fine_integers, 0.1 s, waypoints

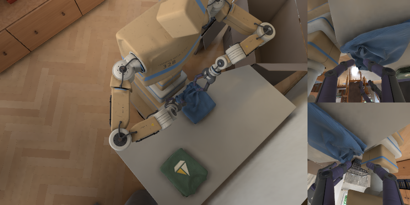R 238 -109 820, -26 57 -78, -80 -58 -15, 36, tips 0 -27 146, 0 26 146. L 252 40 800, -10 -49 -86, 97 -25 3, 20, tips 0 19 146, 0 -17 146. Base. Camera 419 -417 1941, -22 17 -96, 65 76 -2
23762,-10892,82033,-23623,11356,7131,3615,0,-2651,14593,0,2623,14636,25151,3983,80009,21785,16654,-5610,1969,0,1899,14561,0,-1730,14569,0,0,0

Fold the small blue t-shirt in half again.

23772,-10840,82044,-23671,11298,6940,3590,0,-2640,14591,0,2635,14630,25741,2797,78361,21331,17617,-5324,1389,0,1499,14461,0,-1230,14469,5,57,-4
